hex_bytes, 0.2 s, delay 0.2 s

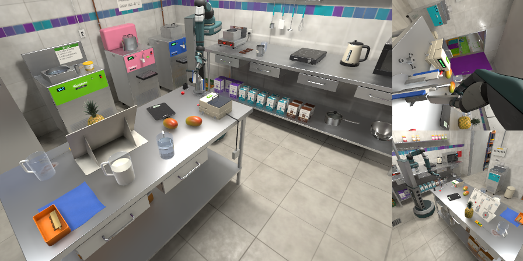R -47 728 1858, -48 78 -41, 30 -29 -91, 1, tips 15 40 124, 21 56 126, 4 56 125. Base. Camera 1823, -3 59 81, 100 5 0

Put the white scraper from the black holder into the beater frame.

7CD88C8339238CA779FFF800800800800800800800800800800800800
